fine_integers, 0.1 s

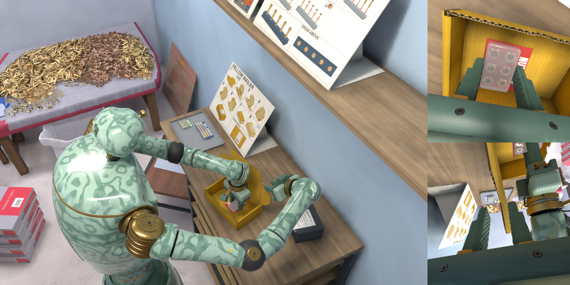R 573 -157 226, -13 76 -64, -98 -17 0, 26. L 474 -71 72, -1 1 -100, -19 98 2, 40. Base. Camera 21 -848 1346, 30 64 -71, 89 -46 -4
57312,-15676,22626,-18655,15672,8770,2570,47383,-7076,7155,2967,-31143,-236,4011,0,0,0

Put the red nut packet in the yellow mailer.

57299,-15612,22631,-18658,15674,8770,2570,47415,-7078,2999,2841,-31306,-94,3632,-2,-9,-4
